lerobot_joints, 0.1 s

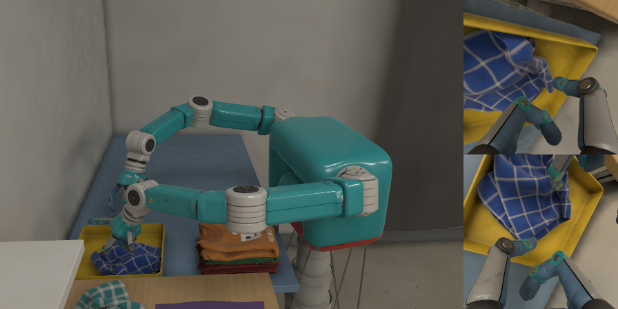R joints 100 32 -90 62 106 -58 71, 633 -47 132, 27 30 -91, 90 -40 14, 39, tips 0 -16 123, -17 0 79, 0 36 123, -98 0 106. L joints 93 33 -86 63 91 -53 -78, 666 84 93, 41 -26 -88, 62 78 6, 46, tips 0 29 123, -17 0 79, 0 -30 124, -98 0 106. Torso joints 355. Base. Camera 607 1088 786, -24 -89 -38, -97 24 4
{"right_j1.pos": 100.1, "right_j2.pos": 31.7, "right_j3.pos": -89.8, "right_j4.pos": 62.0, "right_j5.pos": 105.9, "right_j6.pos": -57.6, "right_j7.pos": 71.0, "right_grip.pos": 31, "right_thumb_x.pos": 0.0, "right_thumb_y.pos": -16.4, "right_thumb_z.pos": 123.0, "right_index_x.pos": -17.3, "right_index_y.pos": 0.0, "right_index_z.pos": 78.9, "right_middle_x.pos": 0.0, "right_middle_y.pos": 36.1, "right_middle_z.pos": 123.0, "right_ring_x.pos": -98.1, "right_ring_y.pos": 0.0, "right_ring_z.pos": 106.4, "left_j1.pos": 92.9, "left_j2.pos": 33.3, "left_j3.pos": -86.4, "left_j4.pos": 62.9, "left_j5.pos": 90.6, "left_j6.pos": -52.6, "left_j7.pos": -78.3, "left_grip.pos": 36, "left_thumb_x.pos": 0.0, "left_thumb_y.pos": 29.4, "left_thumb_z.pos": 122.8, "left_index_x.pos": -17.1, "left_index_y.pos": 0.0, "left_index_z.pos": 79.3, "left_middle_x.pos": 0.0, "left_middle_y.pos": -29.5, "left_middle_z.pos": 123.6, "left_ring_x.pos": -98.3, "left_ring_y.pos": 0.0, "left_ring_z.pos": 106.1, "t1.pos": 355.4, "forward.pos": 0.0, "left.pos": 0.0, "turn_left.pos": 0.0}

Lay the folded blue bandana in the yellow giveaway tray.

{"right_j1.pos": 100.0, "right_j2.pos": 33.6, "right_j3.pos": -89.3, "right_j4.pos": 63.0, "right_j5.pos": 108.0, "right_j6.pos": -59.8, "right_j7.pos": 75.2, "right_grip.pos": 31, "right_thumb_x.pos": 0.0, "right_thumb_y.pos": -16.5, "right_thumb_z.pos": 123.0, "right_index_x.pos": -17.3, "right_index_y.pos": 0.0, "right_index_z.pos": 79.5, "right_middle_x.pos": 0.0, "right_middle_y.pos": 36.2, "right_middle_z.pos": 122.9, "right_ring_x.pos": -97.8, "right_ring_y.pos": 0.0, "right_ring_z.pos": 106.4, "left_j1.pos": 92.6, "left_j2.pos": 30.9, "left_j3.pos": -86.6, "left_j4.pos": 60.5, "left_j5.pos": 89.4, "left_j6.pos": -51.4, "left_j7.pos": -74.6, "left_grip.pos": 36, "left_thumb_x.pos": 0.0, "left_thumb_y.pos": 29.6, "left_thumb_z.pos": 122.8, "left_index_x.pos": -17.3, "left_index_y.pos": 0.0, "left_index_z.pos": 79.5, "left_middle_x.pos": 0.0, "left_middle_y.pos": -29.4, "left_middle_z.pos": 123.6, "left_ring_x.pos": -98.3, "left_ring_y.pos": 0.0, "left_ring_z.pos": 106.1, "t1.pos": 355.4, "forward.pos": 0.0, "left.pos": 0.0, "turn_left.pos": 0.0}
